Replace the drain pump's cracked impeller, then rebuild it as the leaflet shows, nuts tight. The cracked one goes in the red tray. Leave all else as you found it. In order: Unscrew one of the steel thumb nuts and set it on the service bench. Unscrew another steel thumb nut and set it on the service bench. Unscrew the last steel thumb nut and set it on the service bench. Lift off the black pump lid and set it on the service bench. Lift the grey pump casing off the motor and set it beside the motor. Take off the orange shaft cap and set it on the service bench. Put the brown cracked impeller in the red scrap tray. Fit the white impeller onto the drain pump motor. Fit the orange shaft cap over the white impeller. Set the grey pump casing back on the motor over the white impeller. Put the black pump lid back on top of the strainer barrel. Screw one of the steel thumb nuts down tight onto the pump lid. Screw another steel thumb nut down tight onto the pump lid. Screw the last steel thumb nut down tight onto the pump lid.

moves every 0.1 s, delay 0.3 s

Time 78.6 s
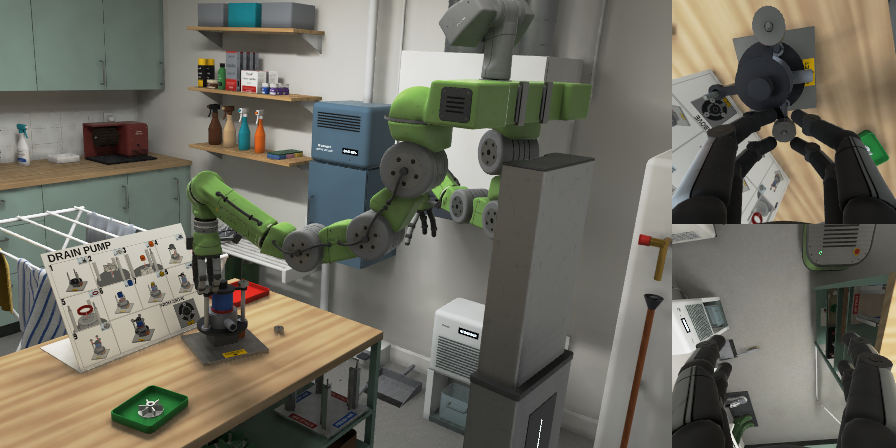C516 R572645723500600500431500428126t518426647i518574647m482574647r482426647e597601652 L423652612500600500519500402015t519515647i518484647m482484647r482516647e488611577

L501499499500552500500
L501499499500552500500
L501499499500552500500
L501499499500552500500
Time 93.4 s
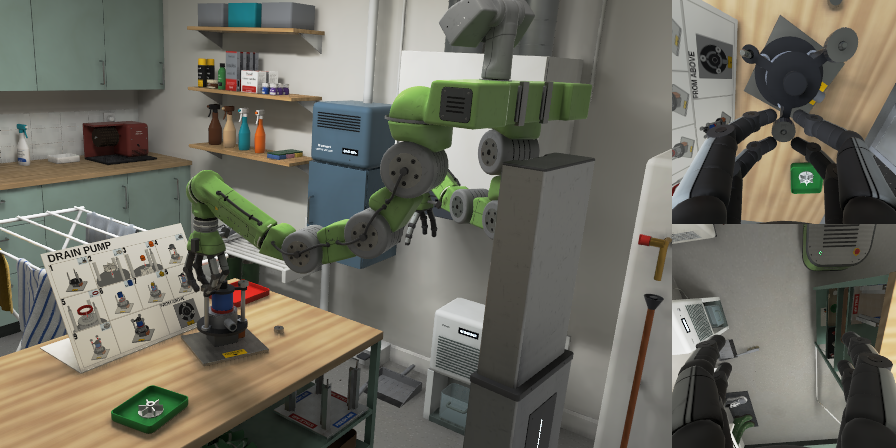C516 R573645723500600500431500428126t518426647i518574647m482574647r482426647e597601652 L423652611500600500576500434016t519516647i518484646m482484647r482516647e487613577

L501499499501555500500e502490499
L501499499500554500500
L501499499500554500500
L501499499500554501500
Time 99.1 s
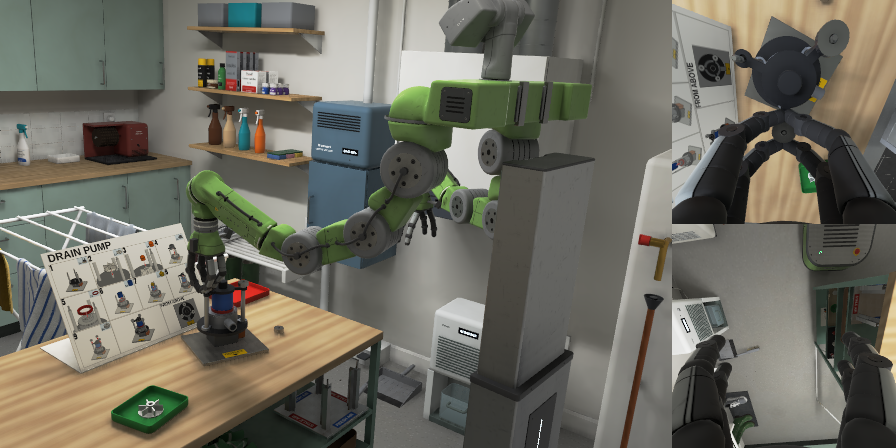C516 R573645723500600500431500428126t518426647i518574647m482574647r482426647e597601652 L423652611500600500592500460000t519506646i518495645m482494646r482505646e487614577

L501498499500458500500
L501496499500479500500
L501495499
Lt500491496i500512494m500513494r500488494
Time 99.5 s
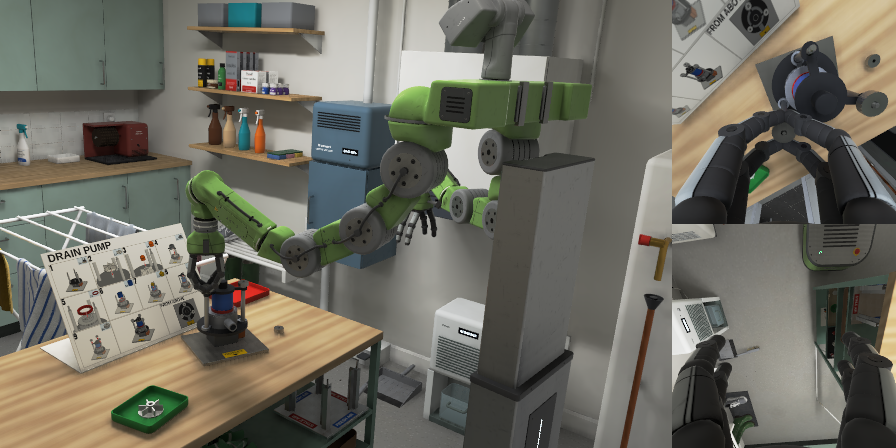C516 R573645723500600500431500428126t518426647i518574647m482574647r482426647e597601652 L423652612500600500593500536000t519506646i518495645m482494646r482505646e486616577

Lt500493497i500509496m500511496r500490496
hold
Li500510496m500511495r500490495
L501493499r500489495
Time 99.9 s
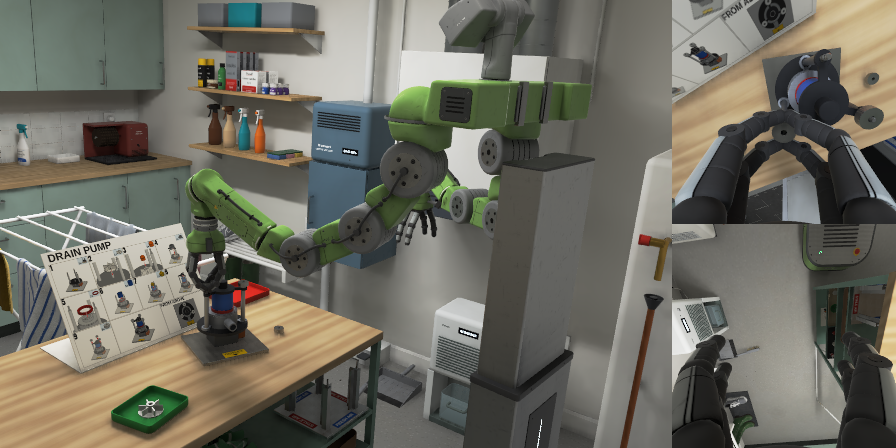C516 R573645723500600500431500428126t518426647i518574647m482574647r482426647e597601652 L422651611500600500593500537000t519506646i518495646m482494646r482505646e486616577

L501484499
L505481500500504500500
L512485502500511500500t500492496i500511495m500512494r500488494
L522492505500523500500m500511495r500489495
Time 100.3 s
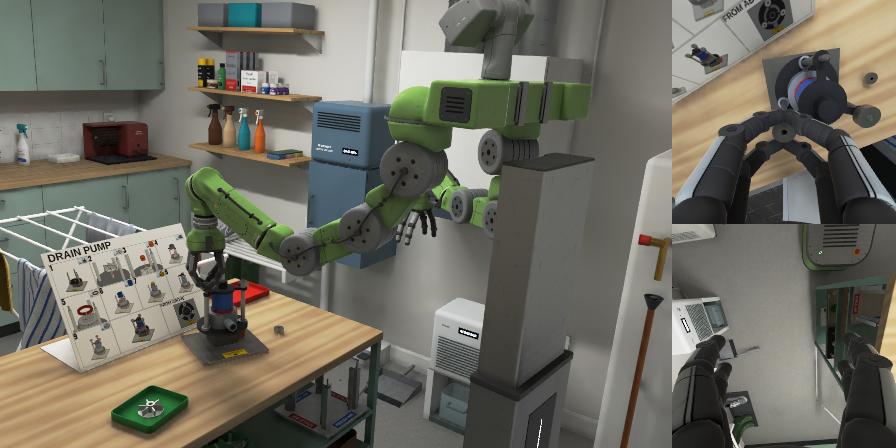C516 R572645723500600500431500428126t518426647i518574647m482574647r482426647e597601652 L422648612500600500593500537000t519506646i518495646m482494646r482506646e486613578

L533496509500535500500e525492498
L540498512500544500500r500488494e532487497
L544499513500548500500t499491496i500513494m500513494r500486493e534483495
L545500513500549499500t499489495i500514493m500515492r500485492e534484494
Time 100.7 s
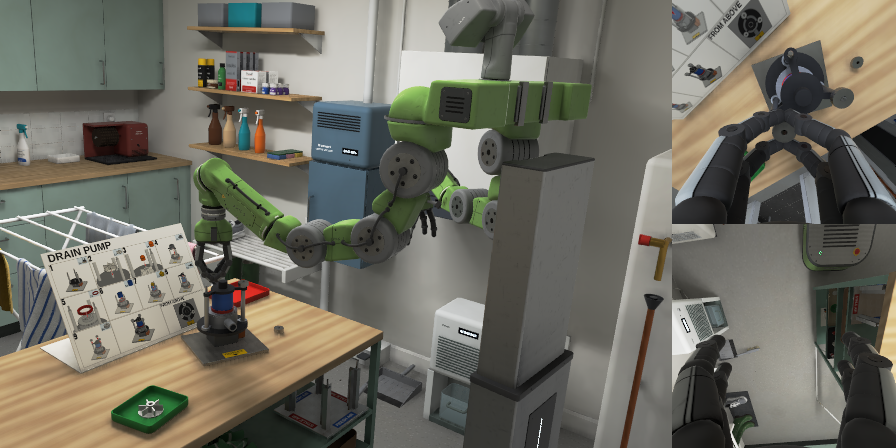C516 R572645723500600500431500428126t518426647i518574647m482574647r482426647e597601652 L431644614500600500600500505000t519506646i518494646m482494646r482506646e493609577

L545500513499549499500i500515493m500516492r500484492e530489495
L544504513499550499500e528496495
L542510513500550499500e525503495
L540517512500550499500
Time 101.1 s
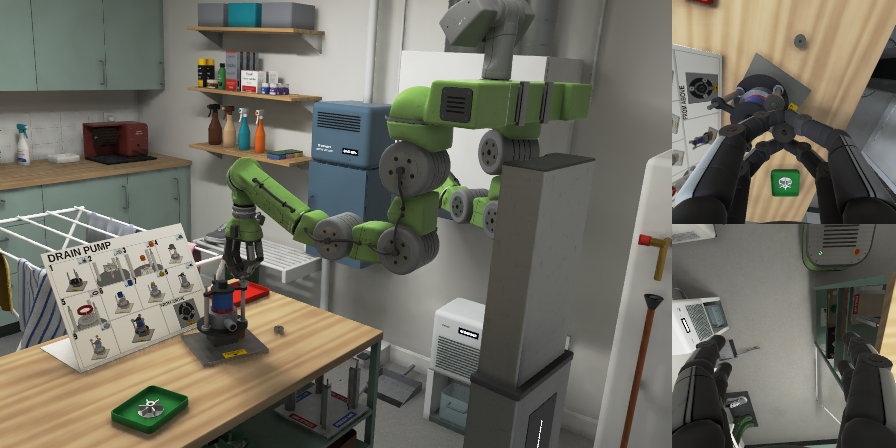C516 R573645723500600500431500428126t518426647i518574647m482574647r482426647e597601652 L450644620499600500578501438000t519506646i518495646m482494646r482505646e508603574

L536525510500550499500
L530531508500549499500
L525537506500549500500
L519540505500549500500
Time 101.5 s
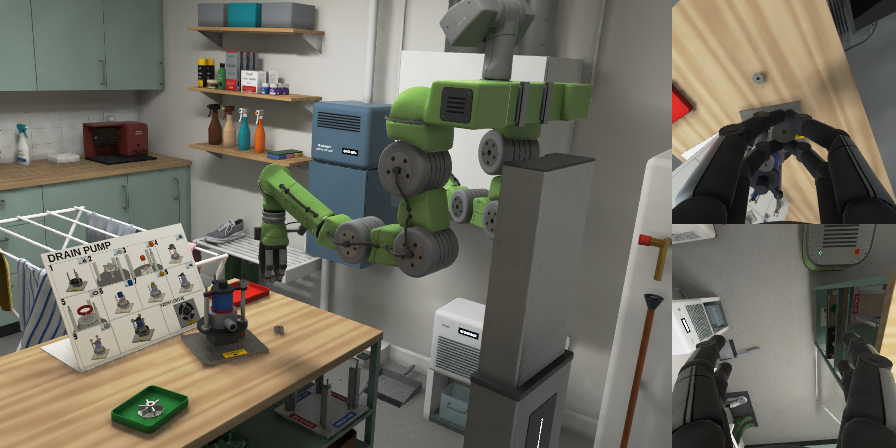C516 R573645723500600500431500428126t518426647i518574647m482574647r482426647e597601652 L467651625500600500515500401000t519506646i518495646m482494646r482505646e519606571

L514543503500549499500
L510544502501549499500e506510496
L508544501501549500500e504508497
L505542500501547500500
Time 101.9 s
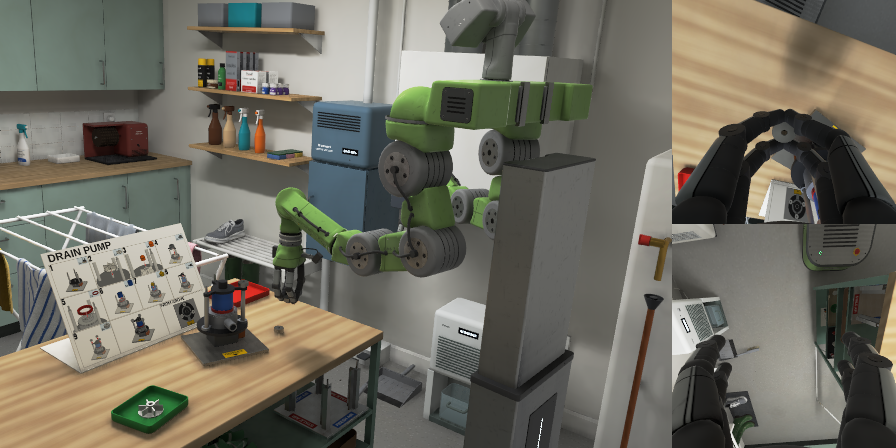C516 R573645723500600500431500428126t518426647i518574647m482574647r482426647e597601652 L476671628500600499437499422000t519506646i518495646m482494646r482505646e524612568

L503539499501543500500
L501532499501532501500
L500522499501516501500
L500512499
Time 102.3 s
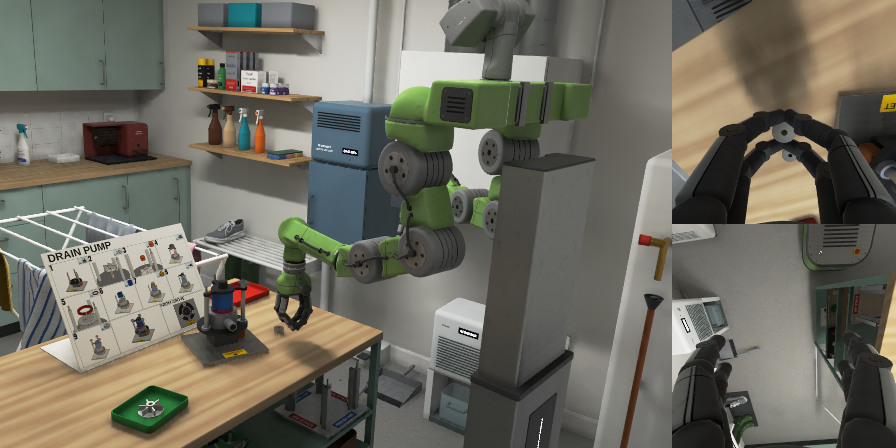C516 R573645723500600500431500428126t518426647i518574647m482574647r482426647e597601652 L478687628501600499404501472000t519506646i518495646m482494646r482505646e525616568

hold
L500500498
hold
Lt500491496i500513494m500513494r500487494
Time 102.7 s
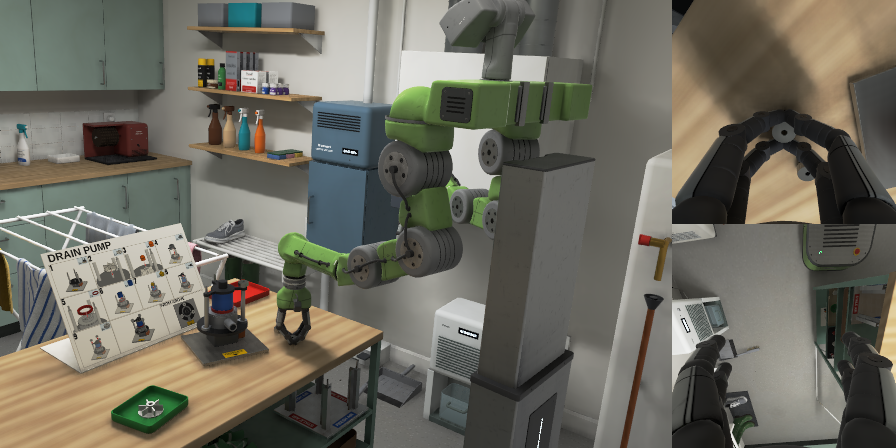C516 R573645723500600500431500428126t518426647i518574647m482574647r482426647e597601652 L478693628500600500401500486000t519506646i518495646m482494646r482505646e525618568

Lt500493497i500510495m500511495r500489495
L500500499
hold
L500501498
hold
Lt499492496i500511495r500488494
Lt499491496i500513494m500513494r500486494
Lt499490495m500514493r500486493
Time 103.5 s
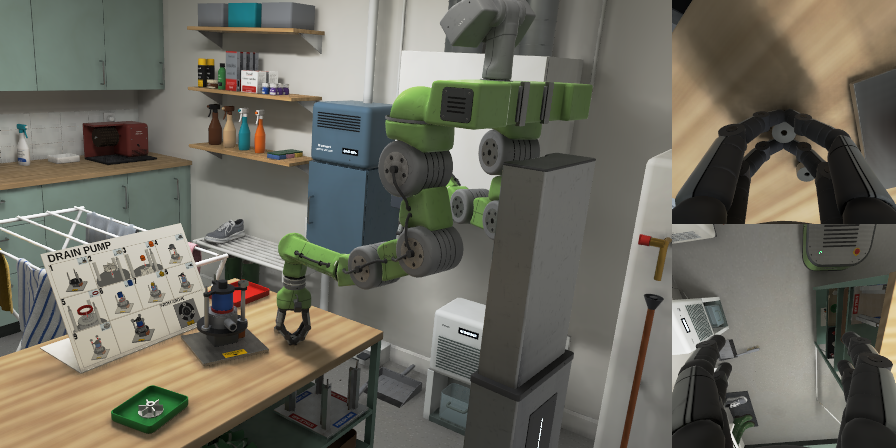C516 R573645723500600500431500428126t518426647i518574647m482574647r482426647e597601652 L478693628500600500401500486000t519506646i518494646m482494646r482505646e525618568

Lt500495497i500508496m500509496r500491496
Lt500503499i500498499m500499499r500502499
Lt500508500i500491500m500492500r500509500
Lt500508501i500491502m500492501
Li500491502m500492501r500508501
Lt500504501i500496501
L500500499
L500499499t499502500i500498500m500498500r500501500
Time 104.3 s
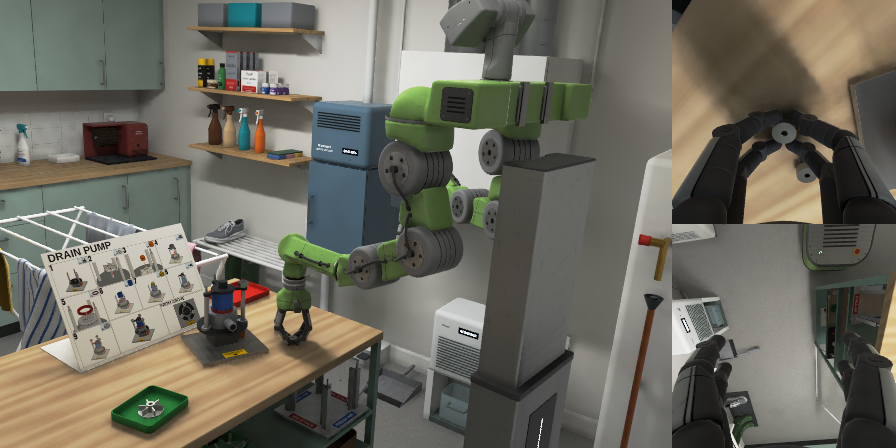C516 R573645723500600500431500428126t518426647i518574647m482574647r482426647e597601652 L478694628500600500401500486010t519513646i518487646m482487646r482513646e525618568

L500492499
L500481499500503500500m500500501
L500468500500519500500t500499500i500501500m500501500r500499500
L500458499500536500500i500501500
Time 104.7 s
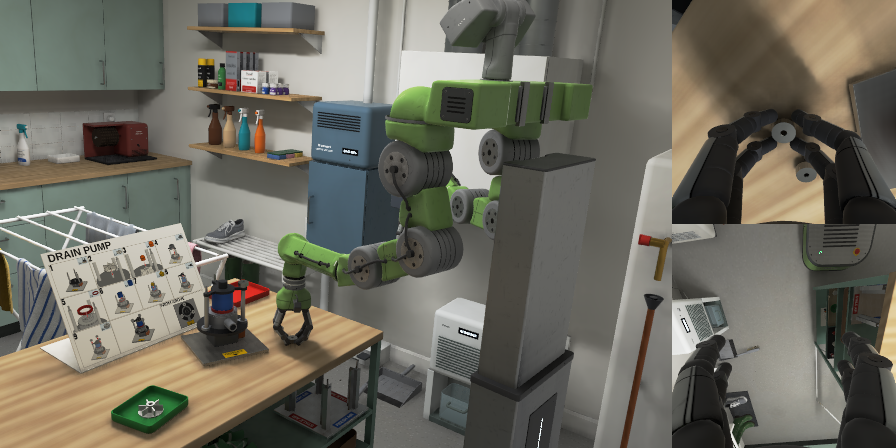C516 R573645723500600500431500428126t518426647i518574647m482574647r482426647e597601652 L478691628500600500401500486016t518516647i518484646m482484646r482516646e525618568

L500451499500547500500e500481500
L500448499499552500500e498487502
L497448499499553500500e495492506
L492449498499553499500e491491509
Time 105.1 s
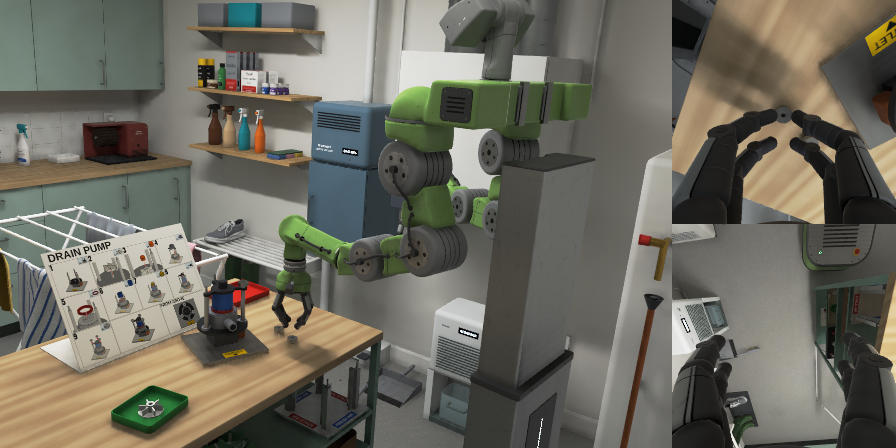C516 R573645723500600500431500428126t518426647i518574647m482574647r482426647e597601652 L478676628500600501405499531014t518515647i518485646m482485647r482515646e526612567

L484451498499553499500e486485511
L476456497500552499500e482483513
L466468495500551500500e476484514
L458481494500551500500e473483513
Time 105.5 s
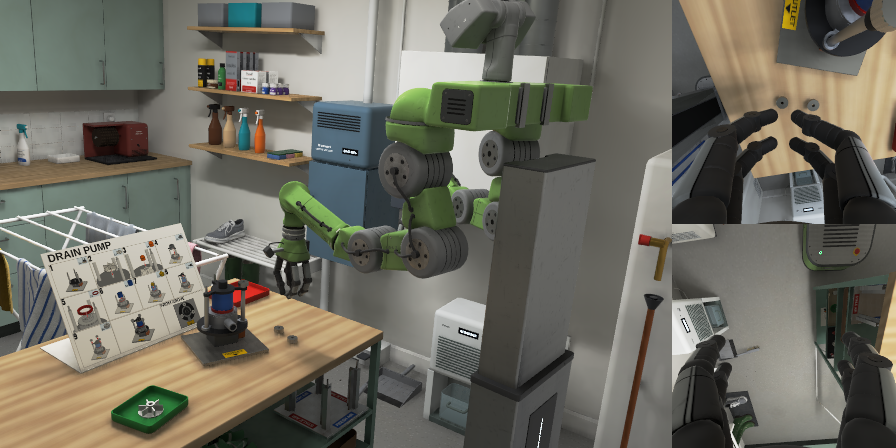C516 R573645723500600500431500428126t518426647i518574647m482574647r482426647e597602652 L474654628500600500455500589014t518515647i518485646m482485647r482515646e523607569

L453491493500551500500
L453498493500549501500
L461503494500541501500
L473505496501531501500
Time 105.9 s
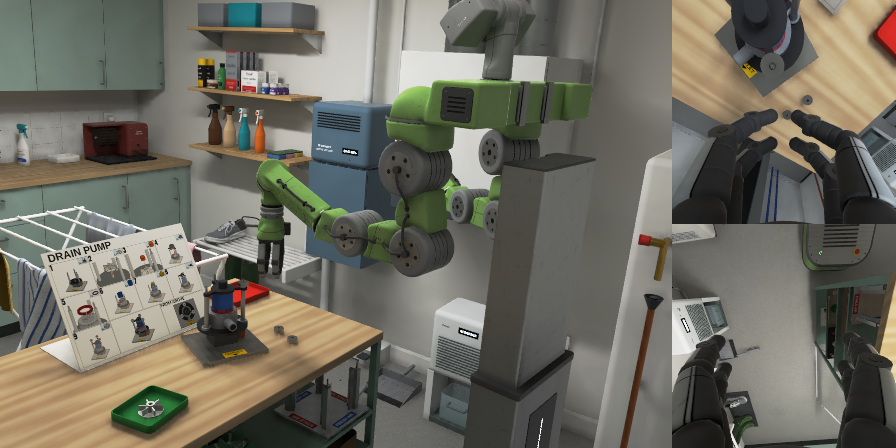C516 R573645723500600500431500428126t518426647i518574647m482574647r482426647e597601652 L457645626501600500528500596014t518515647i518485646m482485647r482515646e512600575

L487504497501517501500
L497501498
hold
hold
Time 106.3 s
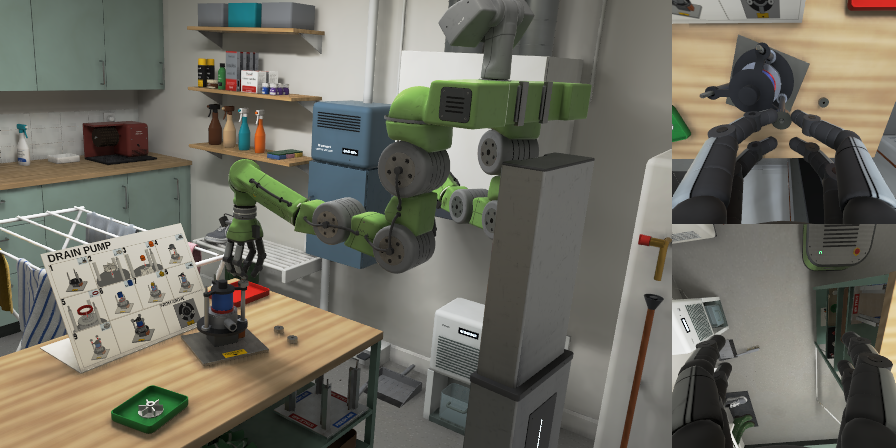C516 R572645723500600500431500428126t518426647i518574647m482574647r482426647e597601652 L444647625501600500568500573014t518515647i518485646m482485647r482515646e504596577

hold
hold
hold
hold
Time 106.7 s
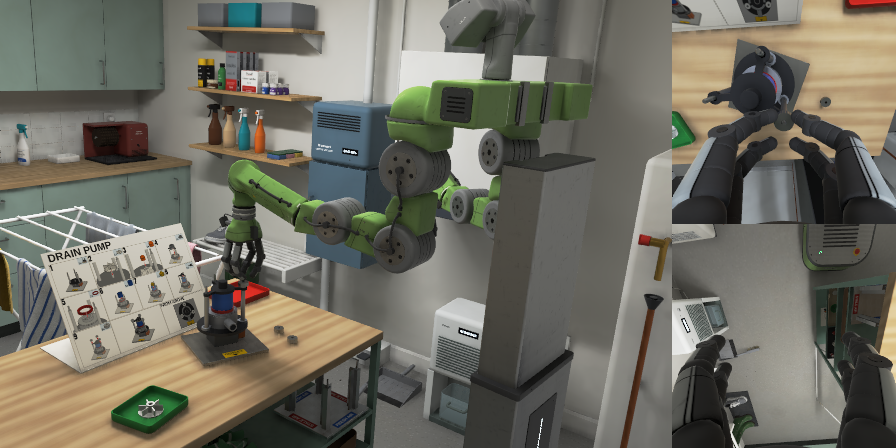C516 R573645723500600500431500428126t518426647i518574647m482574647r482426647e597601652 L444646625500600500568500573014t518515647i518485646m482485647r482515646e504596577

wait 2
L501499499
L501499499
L501499499
hold
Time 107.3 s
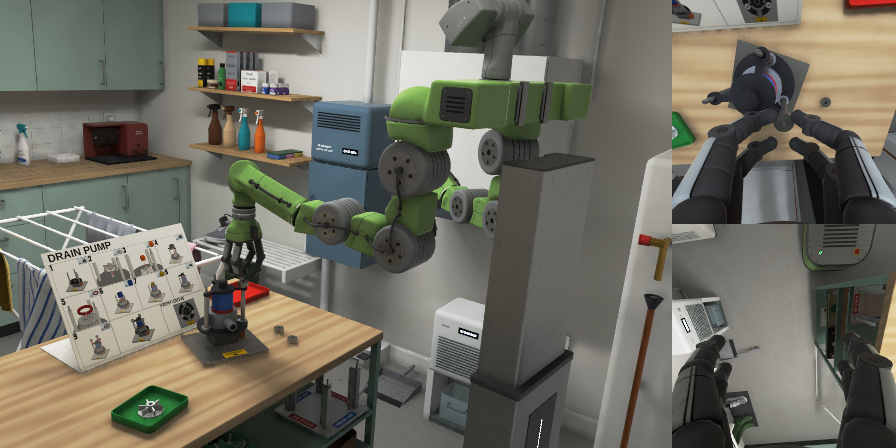C516 R573645723500600500431500428126t518426647i518574647m482574647r482426647e597601652 L444646625500600500568500573014t518515647i518485646m482485647r482515646e504596577

hold
L501506499
L501513499
L500515498
L500511498
L501506499
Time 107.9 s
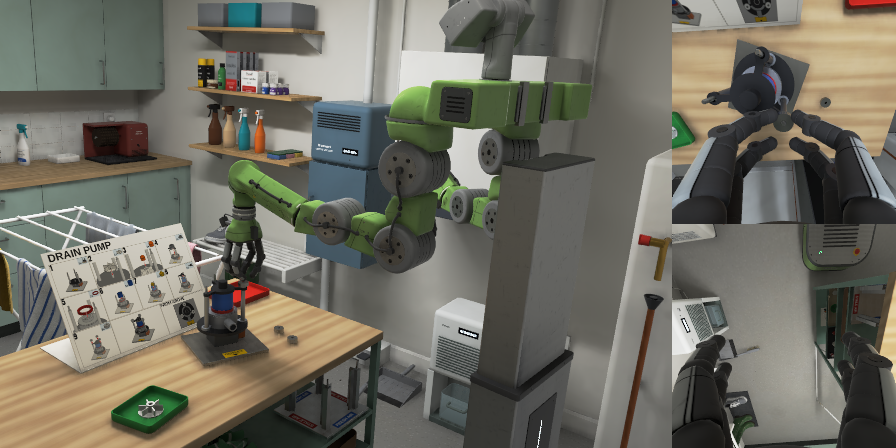C516 R573645723500600500431500428126t518426647i518574647m482574647r482426647e597601652 L445648625500600500568500573014t518515647i518485646m482485647r482515646e504598577

hold
hold
hold
Lt500495500i500505500m500505500r500495500
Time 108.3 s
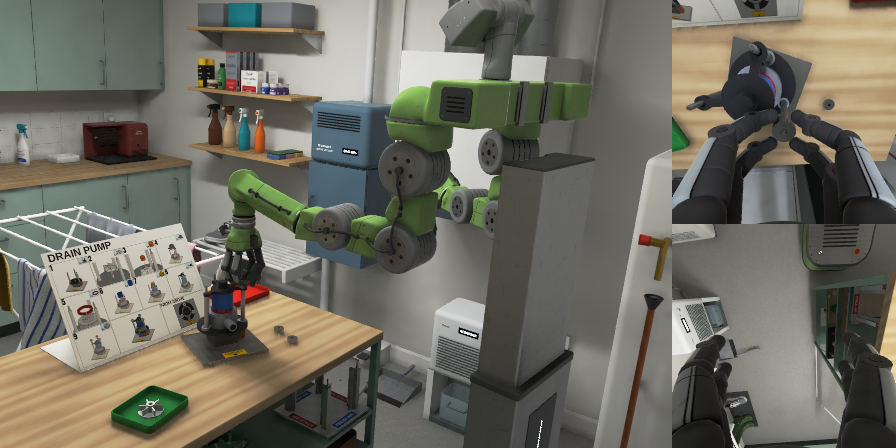C516 R573645723500600500431500428126t518426647i518574647m482574647r482426647e597601652 L444653625500600500568500573014t518515647i518485646m482485647r482515646e505599577

hold
Lt500495500i500505500m500505500r500495500
Lt500495500i500505500m500505500r500495500
Lt500495500i500499500m500505500r500495500
Lt500499500i500501500m500501500r500499500
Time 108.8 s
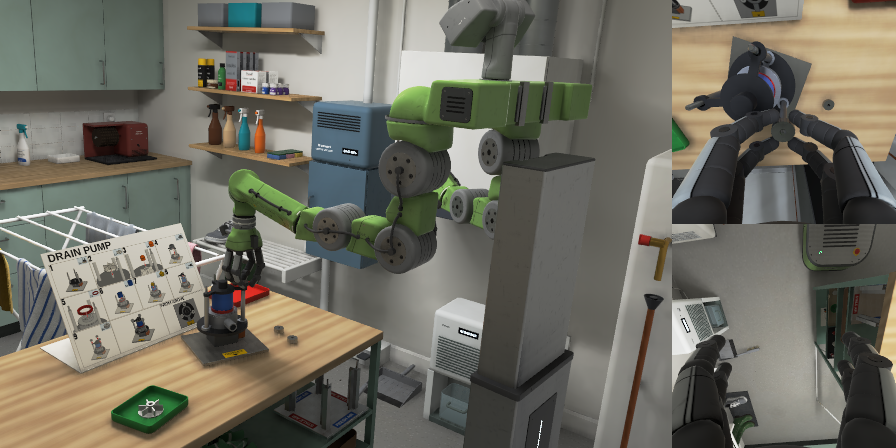C516 R573645723500600500431500428126t518426647i518574647m482574647r482426647e597601652 L445652625500600500568500573006t518511647i518488647m482489647r482511647e505599577

Lt500496497i500509496m500508496r500492496
L500500498t500491495i500517492m500515492r500486493
Li500516493m500514493
Lt500491496i500511495m500513494
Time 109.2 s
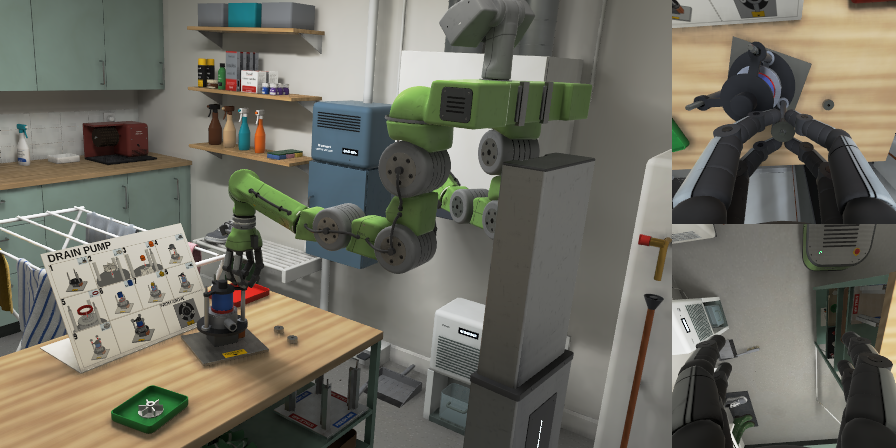C516 R573645723500600500431500428126t518426647i518574647m482574647r482426647e597601652 L445653625500600500568500573000t518507646i518491646m482492646r482507646e505599577

L501499499500488500500i500511495
L501499499500466500500r500489494
L501499499500450500500i500512495m500513494r500488494
L501499499500444500500t500490496i500513494m500514493r500487494
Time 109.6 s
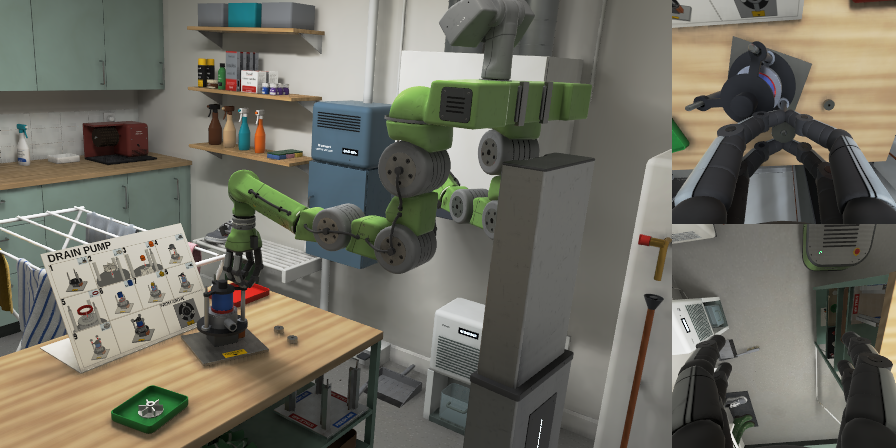C516 R573645723500600500431500428126t518426647i518574647m482574647r482426647e597601652 L444653625500600500563500578000t519506646i518494645m482493646r482505645e505600577

L501499499500444500500t500489495i500515493m500516492r500486493
L501499499500444500500t500488494i500516492m500518491r500484492
L501499499500457500500e498503502
L501499499500479500500
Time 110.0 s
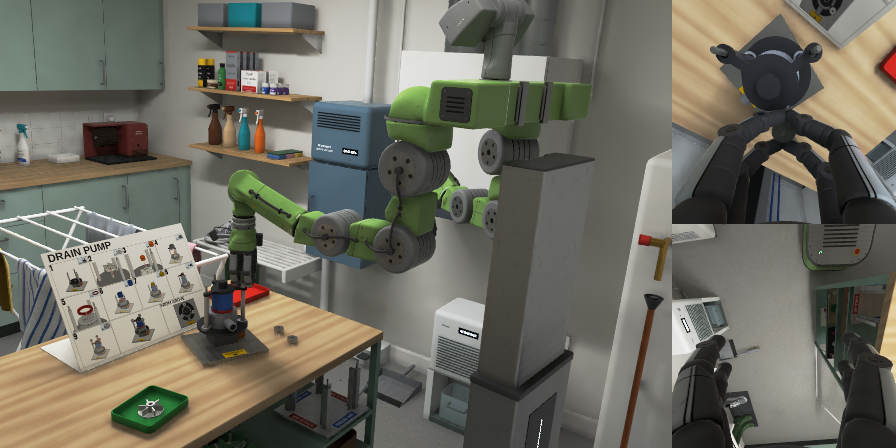C516 R573645723500600500431500428126t518426647i518574647m482574647r482426647e597601652 L444653625500600500479500598000t519506646i518495645m482493646r482505645e504604577

hold
hold
L501499499500477500500
L501499499500455500500
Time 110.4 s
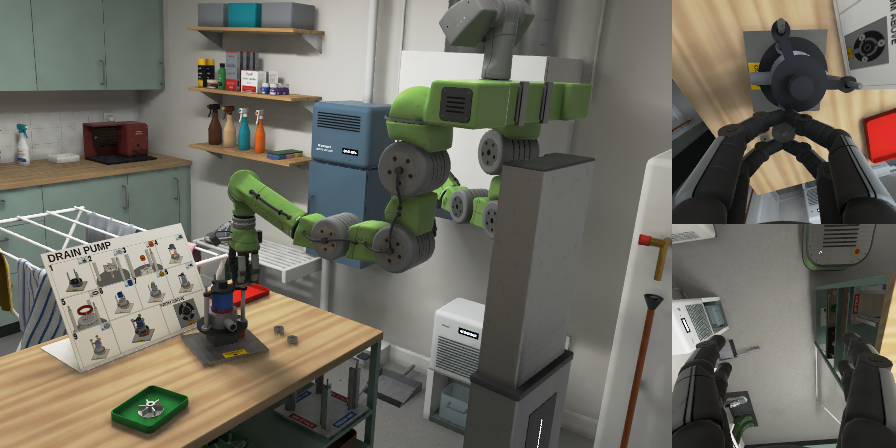C516 R573645723500600500431500428126t518426647i518574647m482574647r482426647e597601652 L444653625500600500452500588000t519506646i518495645m482494645r482505645e504605577

L501499499500447500500
L501499499500446500500
L501499499500445500500
L501499499500445500500
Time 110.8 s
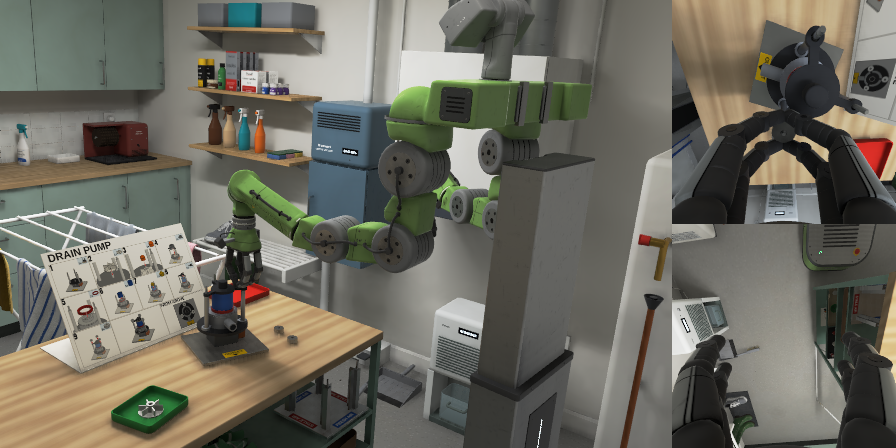C516 R573645723500600500431500428126t518426647i518574647m482574647r482426647e597601652 L444653625500600500414500552000t519506646i518495645m482494645r482505645e504608578

L501499499500446500500
L501499499500446500500
L501499499500446500500e497503502
L501499499500446500500
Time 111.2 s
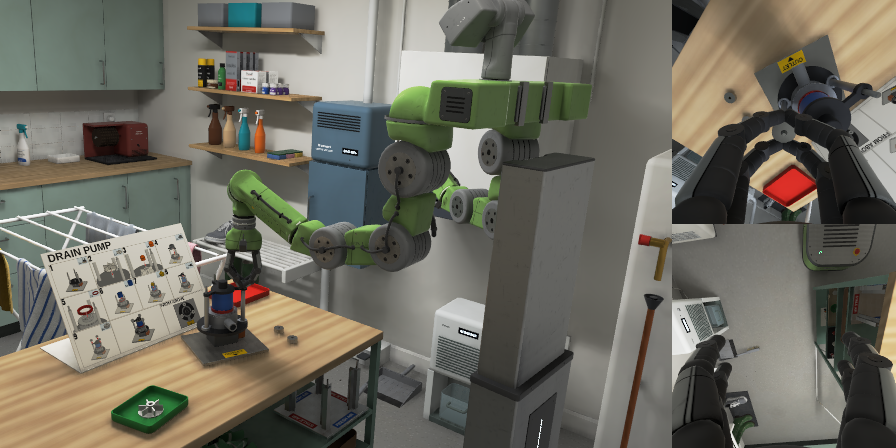C516 R573645723500600500431500428126t518426647i518574647m482574647r482426647e597601652 L444653625500600500404500473000t519506646i518495645m482494645r482505645e503612578

L501499499500446500500e498500501
L501499499501445500500e499498500
L501499499501445500500
L501499499500446500500e498499501
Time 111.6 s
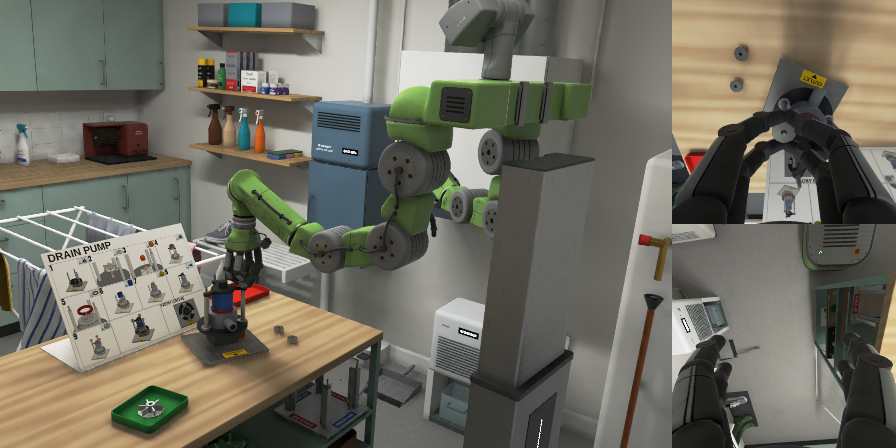C516 R573645723500600500431500428126t518426647i518574647m482574647r482426647e597601652 L444653625500600499453499412000t519506646i518495645m482494645r482505645e502613579

L501499499500446500500
L501499499500446500500e499498500
L501499499500446500500
L501499499500445500500e499500501
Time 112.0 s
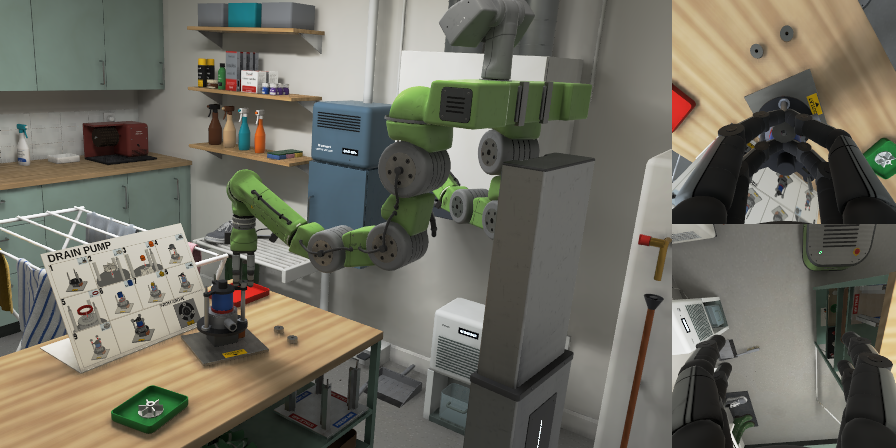C516 R573645723500600500431500428126t518426647i518574647m482574647r482426647e597601652 L444653625500600500532500405000t519506646i518495645m482494645r482505645e502613579

L501499499501445500500e500498500
L501499499501446500500
L501499499500446500500
L501499499500449500500
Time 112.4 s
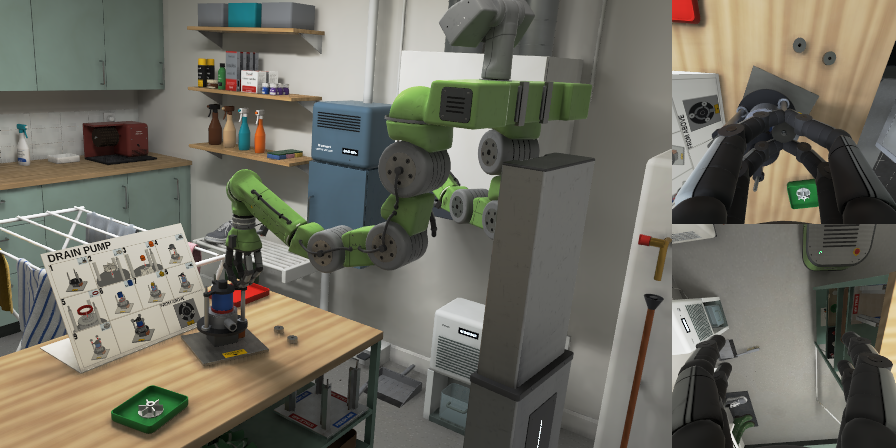C516 R573645723500600500431500428126t518426647i518574647m482574647r482426647e597601652 L444653625500600500595500468000t519506646i518495645m482494645r482505645e502613579

L501499499500468500500
L501499499500488500500
hold
hold
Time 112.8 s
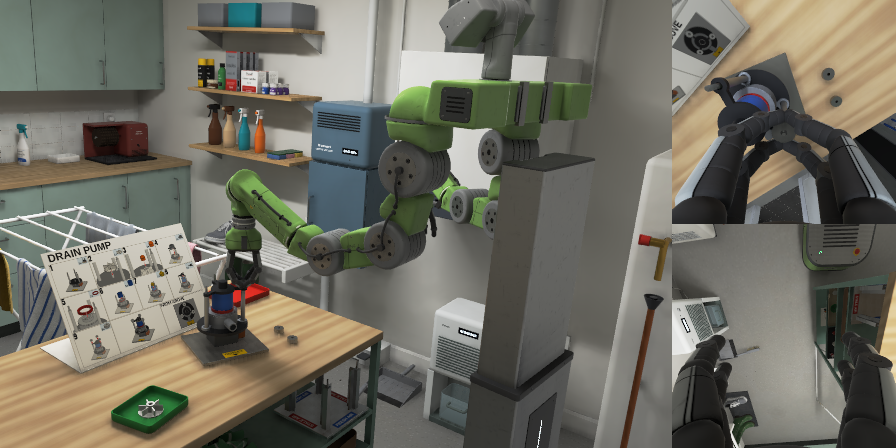C516 R573645723500600500431500428126t518426647i518574647m482574647r482426647e597601652 L444653625500600500597500524000t519506646i518495645m482494645r482505645e502615579

Lt500491496i500512495m500513494r500489495
L501498499500503500500t500498499i500503499m500503499r500498499
L501498499500521500500t500505501i500495501m500496501r500506501
L501499499500541501500t499509501i500491501m500492501r500510501
L501499499500550500500i500491501
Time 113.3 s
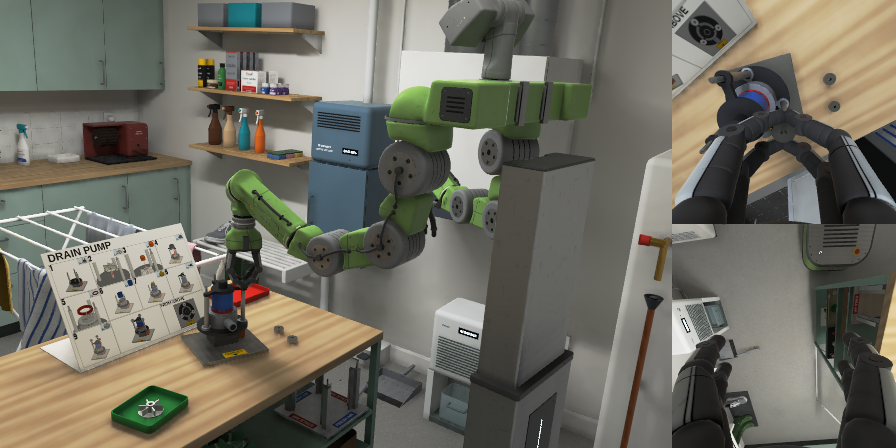C516 R573645723500600500431500428126t518426647i518574647m482574647r482426647e597601652 L444652625500600500597500526000t519506646i518495645m482493646r482505645e502615579

L501499499500552500500m500493500r500506501
L500499499500552500500t500501500i500497500m500497500e501488499
L501500499500552500500m500499500r500501500
L500499499500552500500i500501500
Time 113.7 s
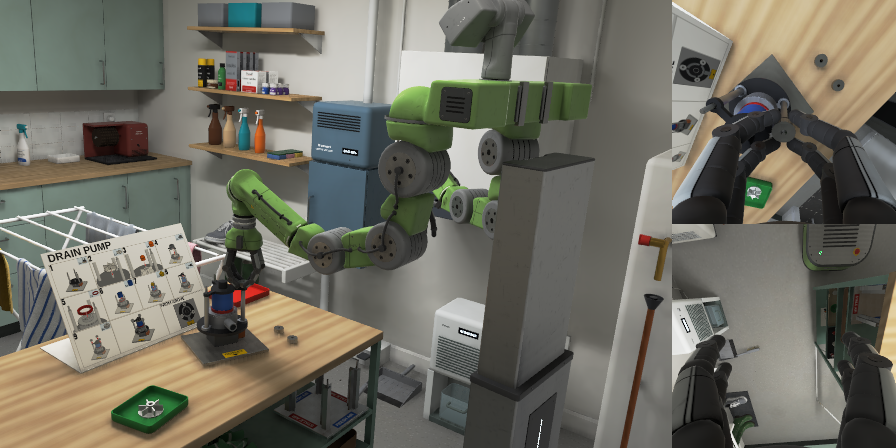C516 R573645723500600500431500428126t518426647i518574647m482574647r482426647e597601652 L444652625500600500594500467012t518514647i518486647m482487647r482514646e502613579

L500499499500552500500
L500499499500552500500
L501500498500552500500
L501500498500552500500
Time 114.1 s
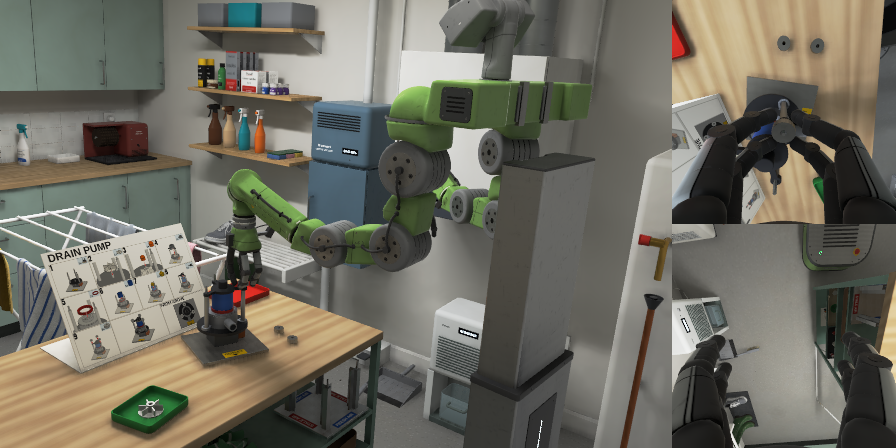C516 R573645723500600500431500428126t518426647i518574647m482574647r482426647e597601652 L444652625500600500535500406014t518515647i518485647m482485647r482515646e503608578

L501499499500552500500
L501499499500552500500e501488500
L501499499500552500500
L501499499500552500500
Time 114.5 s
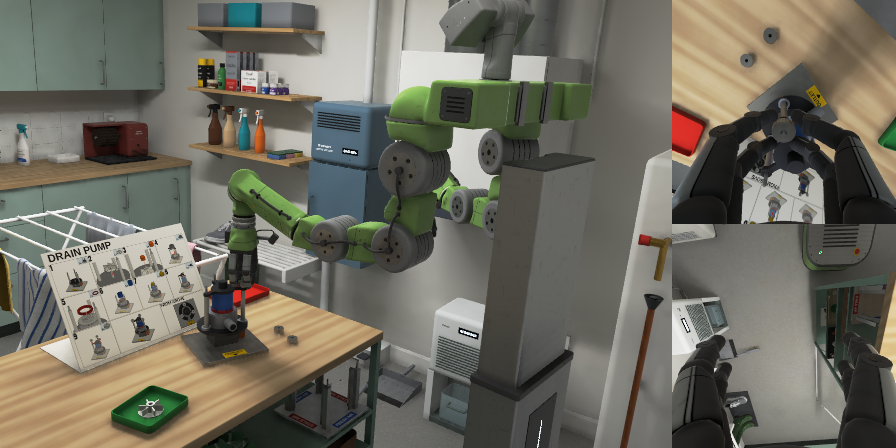C516 R573645723500600500431500428126t518426647i518574647m482574647r482426647e597601652 L444652624500600500468500405013t518515647i518485647m482485647r482515646e504605578

L500499499500552500500
L500499499500552500500
L500499499500552500500
L501500499500552500500
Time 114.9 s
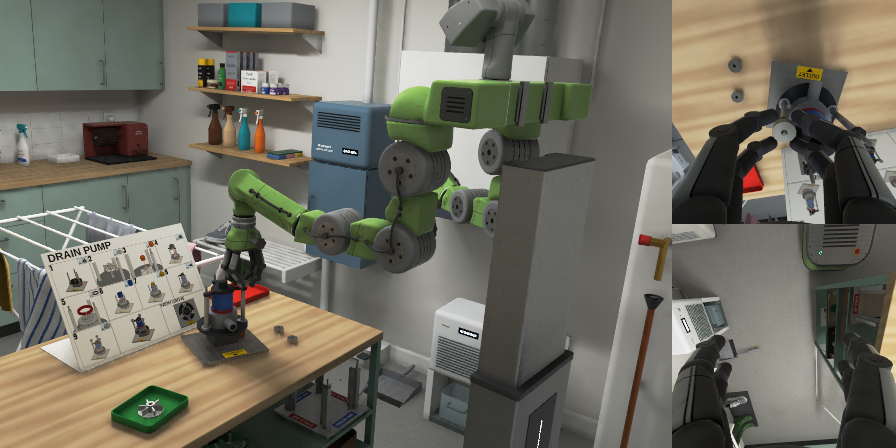C516 R573645723500600500431500428126t518426647i518574647m482574647r482426647e597601652 L444652625500600500410500456013t518515647i518485647m482485647r482515646e504601577

L501499499501552500500e501488499
L501499499501552500500e500492500
L501499498500552500500
L501500499500552500500e499500501
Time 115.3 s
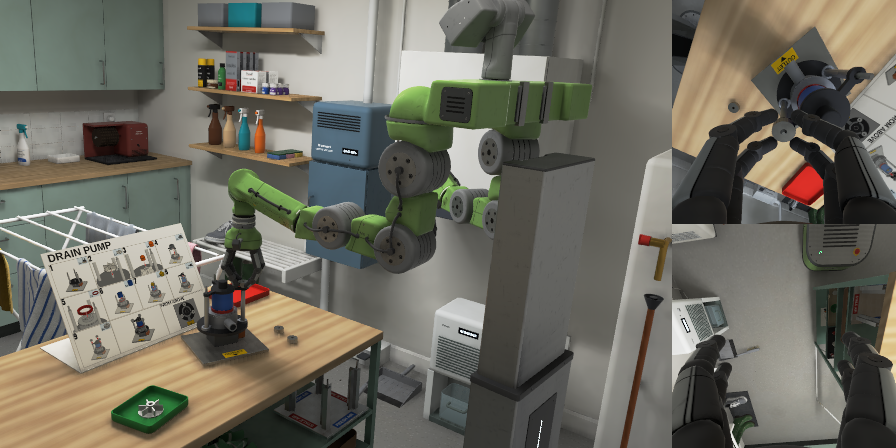C516 R573645723500600500431500428126t518426647i518574647m482574647r482426647e597601652 L444652625500600500405500532013t518515647i518485647m482485647r482515646e505597577

L500500499500552500500
L500500499500552500500
L501499499501552500500
L501499499501552500500
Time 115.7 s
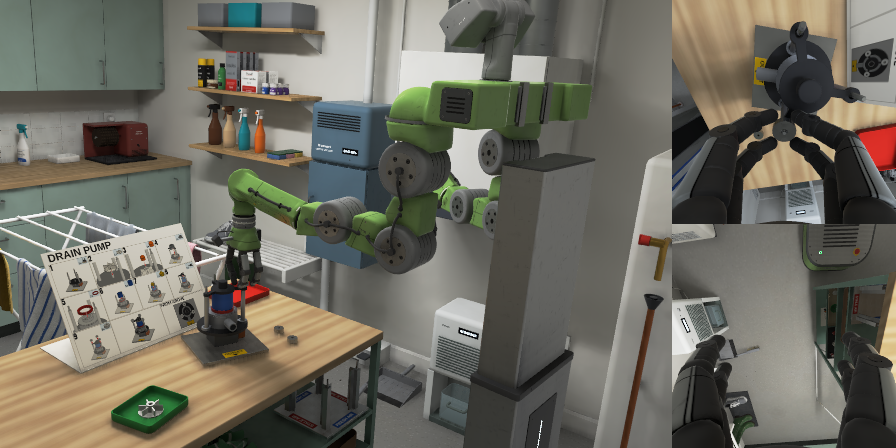C516 R573645723500600500431500428126t518426647i518574647m482574647r482426647e597602652 L444653625500600500464501593013t518515647i518485647m482485647r482515646e505595577

L501499498500552501500
L501499499500552500500
L501500499500548500500
L500499499500530500500
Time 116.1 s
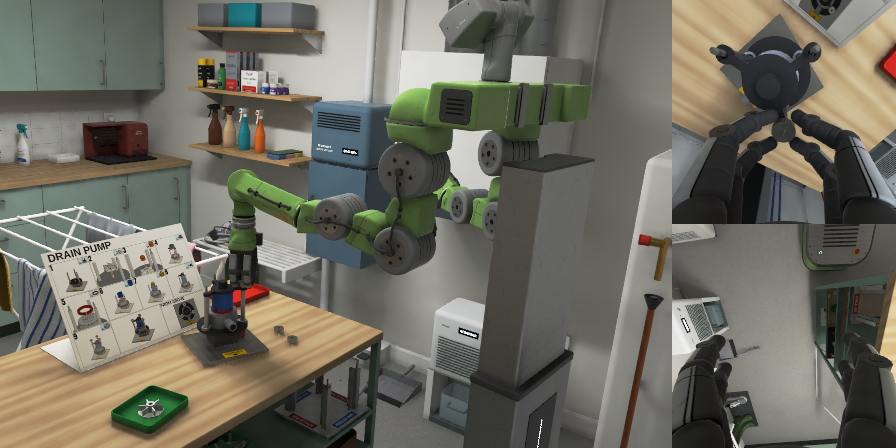C516 R573645723500600500431500428126t518426647i518574647m482574647r482426647e597602652 L444652625500600500531500595013t518515647i518485647m482485647r482515646e505592576

L501500499500511500500
hold
hold
L501502498t500497500i500503500m500503500r500498500
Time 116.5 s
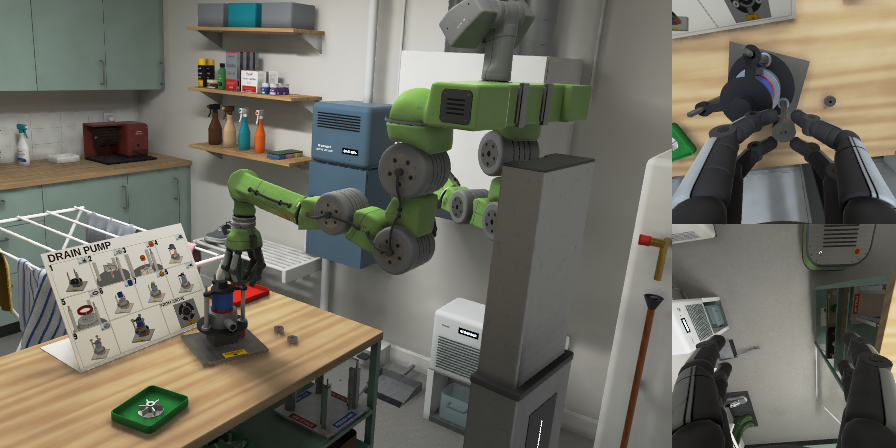C516 R573645723500600500431500428126t518426647i518574647m482574647r482426647e597602652 L444652625500600500577500564013t518515647i518485647m482485647r482515646e505590577

L500502498500499500500t500494500i500505500m500505500r500496500
Re499499501 L500500499500498500500i500506500m500505500r500496500e498507501
Re499498501 Lt500494500i500506500m500505500r500495500e499508501
L501500499500498500500t500494500i500506500m500505500r500495500
